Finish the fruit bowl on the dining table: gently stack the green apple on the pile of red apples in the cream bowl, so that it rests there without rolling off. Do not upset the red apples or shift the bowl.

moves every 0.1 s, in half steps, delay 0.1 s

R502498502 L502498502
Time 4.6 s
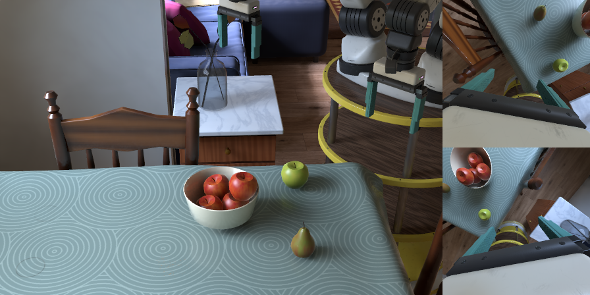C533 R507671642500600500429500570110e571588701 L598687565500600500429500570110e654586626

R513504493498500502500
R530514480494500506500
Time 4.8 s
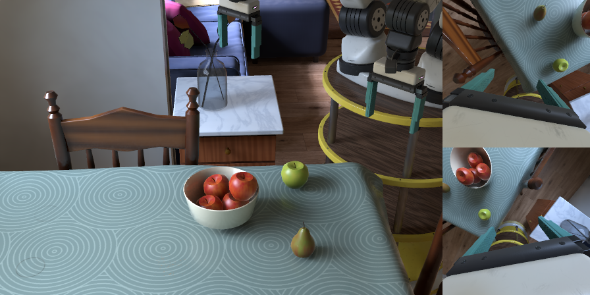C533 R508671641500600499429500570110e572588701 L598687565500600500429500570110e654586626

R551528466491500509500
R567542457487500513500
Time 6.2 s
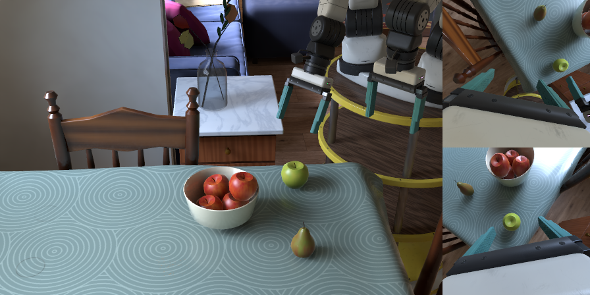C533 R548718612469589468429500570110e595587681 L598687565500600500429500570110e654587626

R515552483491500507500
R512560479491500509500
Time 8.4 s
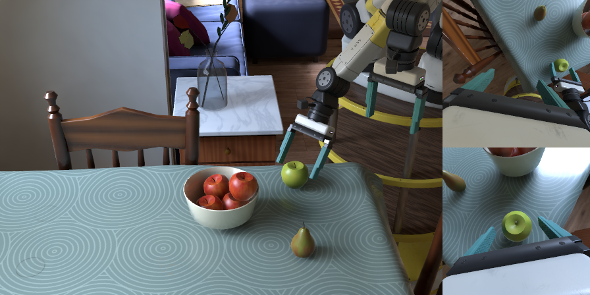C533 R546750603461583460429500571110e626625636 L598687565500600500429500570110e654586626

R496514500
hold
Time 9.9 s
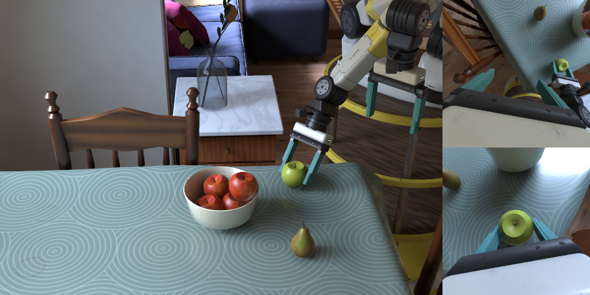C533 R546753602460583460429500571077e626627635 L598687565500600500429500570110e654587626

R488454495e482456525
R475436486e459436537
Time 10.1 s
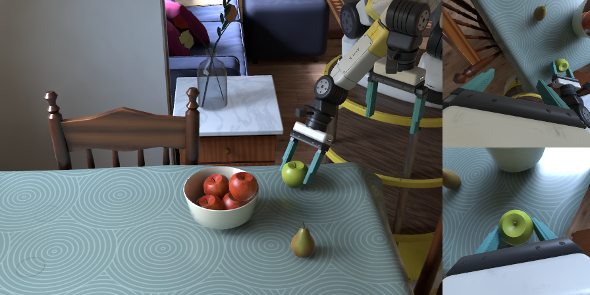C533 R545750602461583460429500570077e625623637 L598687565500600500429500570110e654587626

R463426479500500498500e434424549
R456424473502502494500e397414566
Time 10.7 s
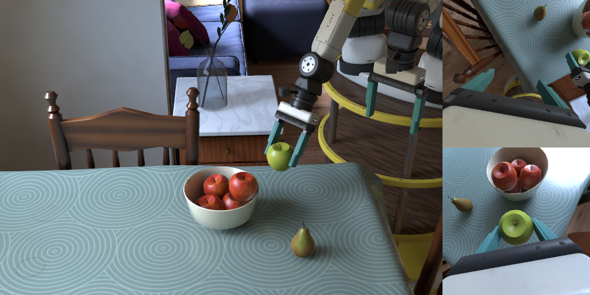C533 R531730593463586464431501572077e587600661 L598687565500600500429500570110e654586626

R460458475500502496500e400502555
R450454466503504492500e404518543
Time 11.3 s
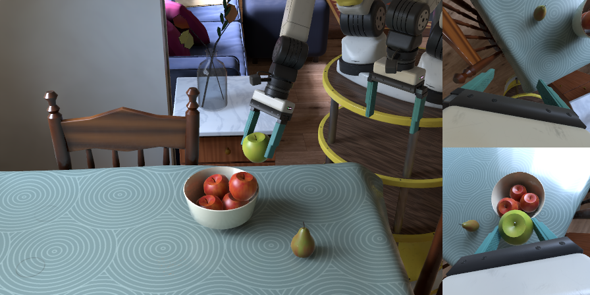C533 R512714580469590470435503576077e559609671 L598687565500600500429500570110e654586626

R418482444503504492500
R418504444503506492500
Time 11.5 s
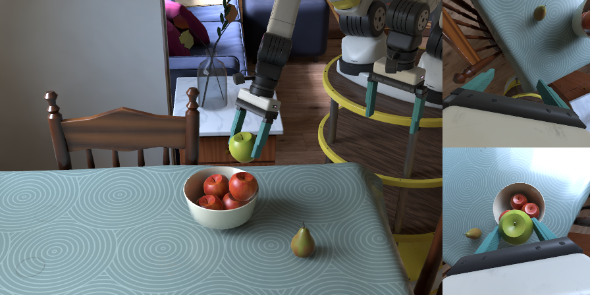C533 R503712574472592472436504577077e553617667 L598687565500600500429500570110e654586626

R424526450502506494500
R441546461502504496500
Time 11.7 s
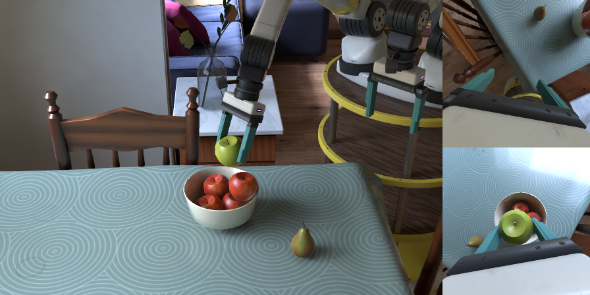C533 R494714568475593474438505578077e549629660 L598687565500600500429500570110e654586626

R460556475
R477550486
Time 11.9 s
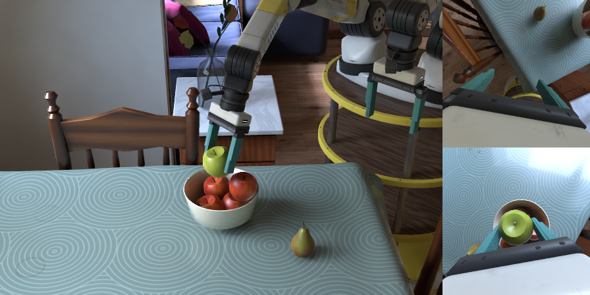C533 R489720564476594475439505579077e547639656 L598687565500600500429500570110e654586626

R488536493
R496516498
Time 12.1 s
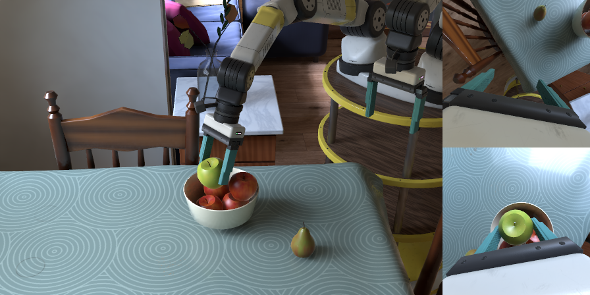C533 R487725563476594475439505579077e546643654 L598687565500600500429500570110e654586626

hold
R502498502
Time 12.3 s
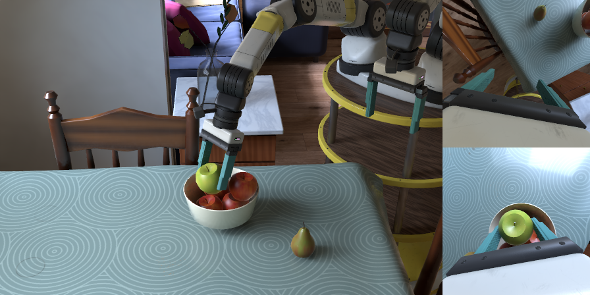C533 R486727562475594475439505579077e546643654 L598687565500600500429500570110e654586626

hold
R502500502
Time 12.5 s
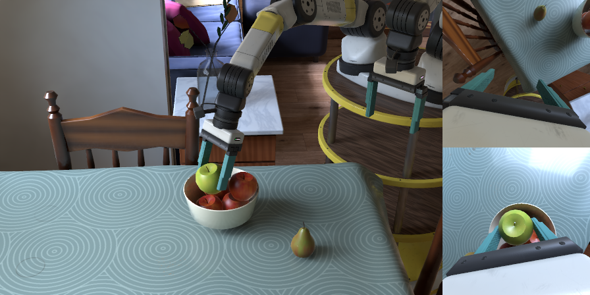C533 R486727562475594475439505579077e546643654 L598687565500600500429500570110e654586626

R504506504
R506516506
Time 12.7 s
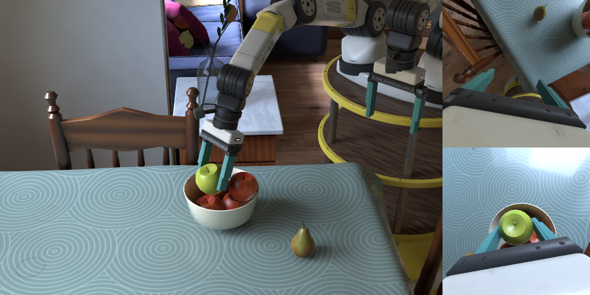C533 R486727562475594475439505579077e546643654 L598687565500600500429500570110e654586626

R506520506
R508518507
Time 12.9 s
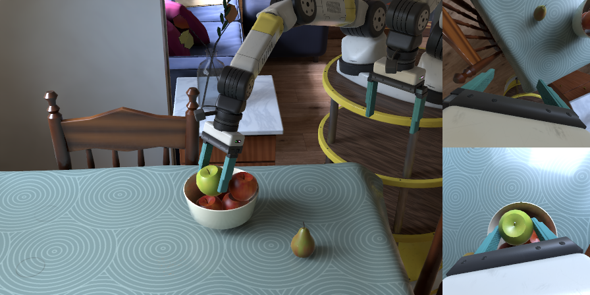C533 R487730562475594475439505579077e546643654 L598687565500600500429500570110e654586626

R507512509
R506506506
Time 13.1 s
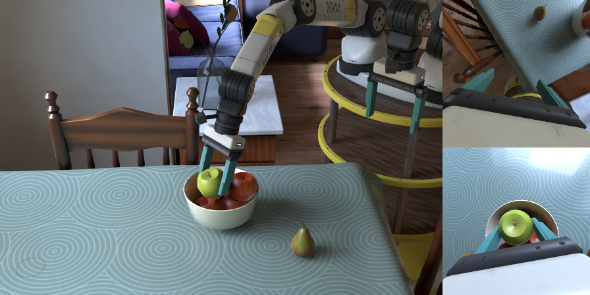C533 R487732563475594475439505579077e546643654 L598687565500600500429500570110e654586626

R506504506
hold
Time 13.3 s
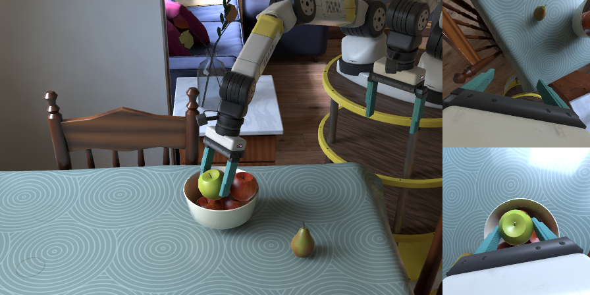C533 R488733563475594475439505579077e546643655 L598687565500600500429500570110e654586626

hold
hold
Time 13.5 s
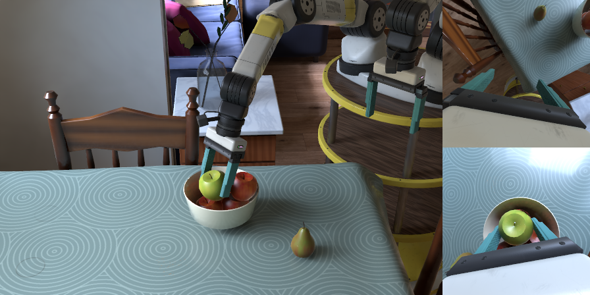C533 R488733564475594475439505579077e546643655 L598687565500600500429500570110e654586626

R502498502
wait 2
R504498502
hold
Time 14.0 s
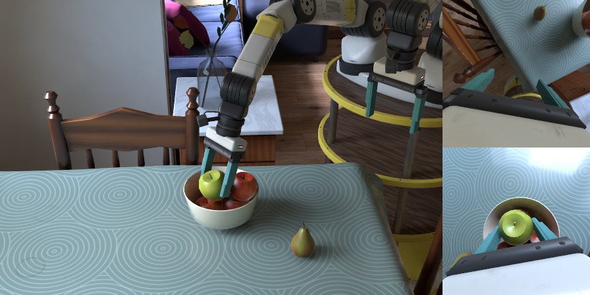C533 R488733563475594475439505579077e546643655 L598687565500600500429500570110e654586626

hold
R502498502500500498513
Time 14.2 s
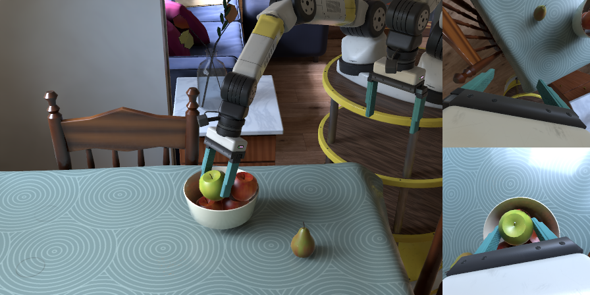C533 R488733563475594475439505579077e546642655 L598687565500600500429500570110e654586626

hold
hold
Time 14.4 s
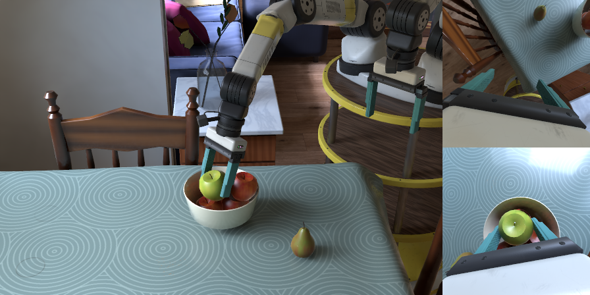C533 R488733563476594475439505579077e546643655 L598687565500600500429500570110e654586626

hold
hold
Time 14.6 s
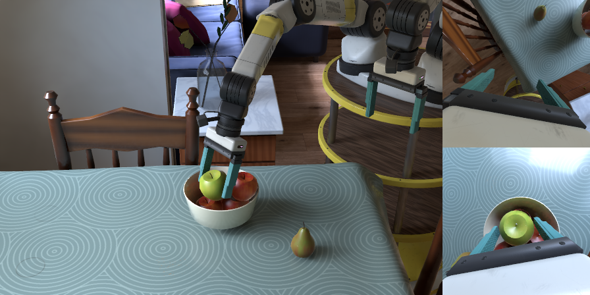C533 R488733563476594475439505579090e546643655 L598687565500600500429500570110e654586626

R504492504
R507480509
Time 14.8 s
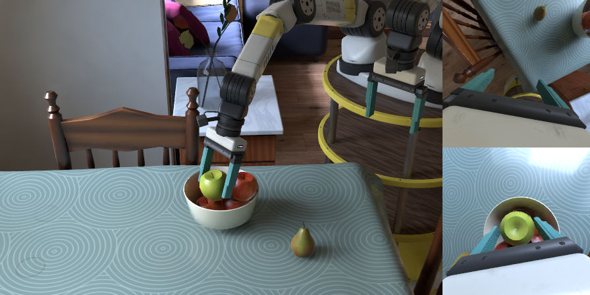C533 R488733564476594475439505579090e546642655 L598687565500600500429500570110e654586626

R511462511
R513450515
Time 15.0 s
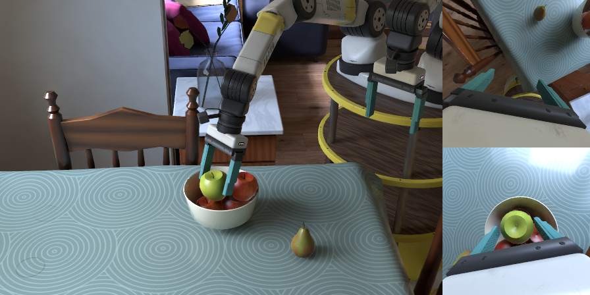C533 R489729564476594475439505579090e547639656 L598687565500600500429500570110e654586626

R517436517
R519424519502500500520
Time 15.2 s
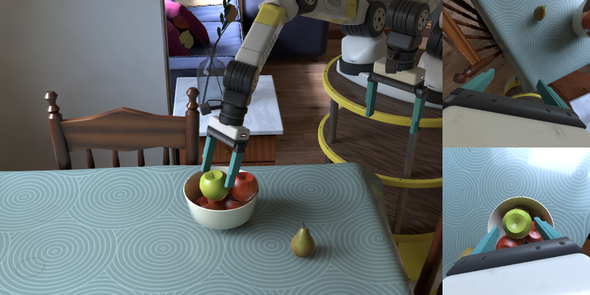C533 R491723566476594475439505579090e548633658 L598687565500600500429500570110e654586626

R519416519e508458523
R515416517500500500500
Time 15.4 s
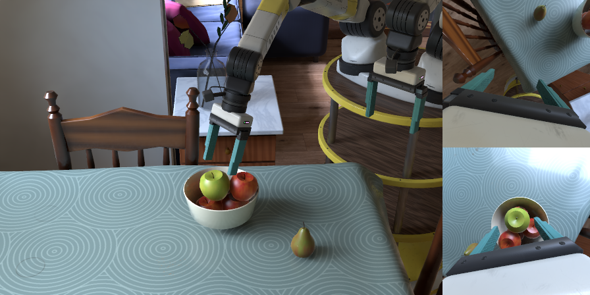C533 R493713568475594475439505579098e549628661 L598687565500600500429500570110e654586626

R509424513
R510438507
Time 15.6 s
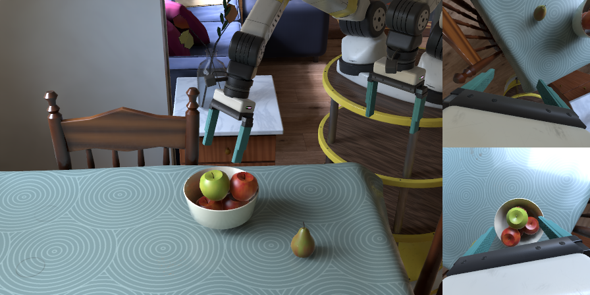C533 R494705569475594475439505579110e550623664 L598687565500600500429500570110e654586626

R508460505
R504482504
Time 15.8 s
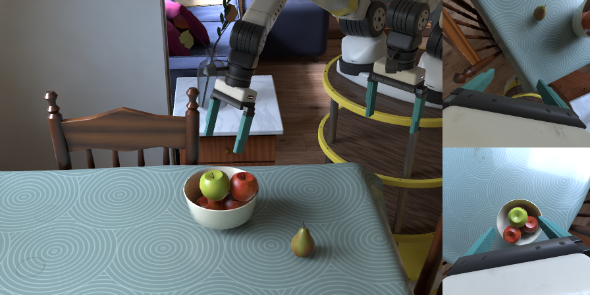C533 R495700570475594475439505579110e551621664 L598687565500600500429500570110e654586626

hold
hold
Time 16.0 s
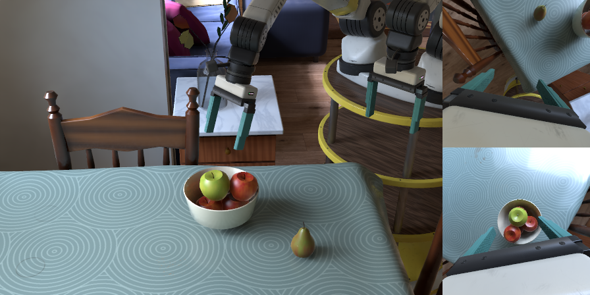C533 R495700570476594475439505579110e551621664 L598687565500600500429500570110e654586626

R500498502
hold
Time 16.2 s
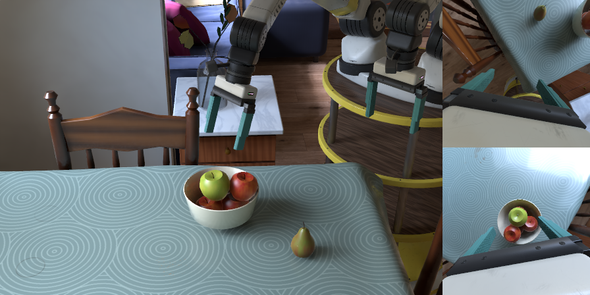C533 R494700570476594475439505579110e551621664 L598687565500600500429500570110e654586626

hold
hold
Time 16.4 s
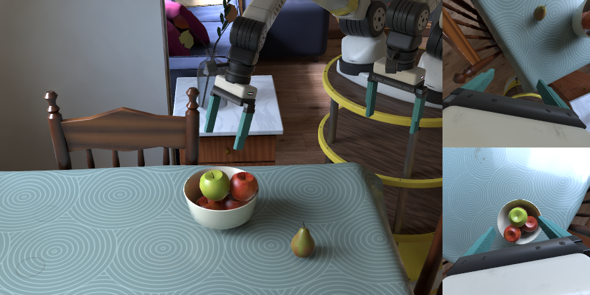C533 R494700570476594475439505579110e551621664 L598687565500600500429500570110e654586626

hold
hold
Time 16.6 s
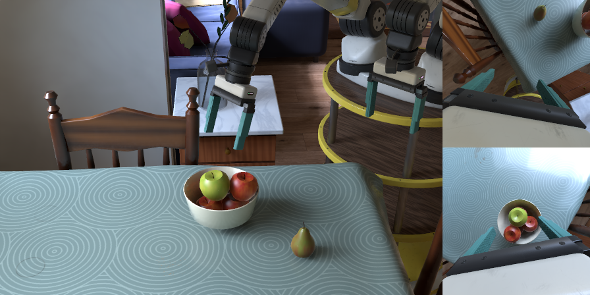C533 R494700570476594475439505579110e551621664 L598687565500600500429500570110e654586626

done
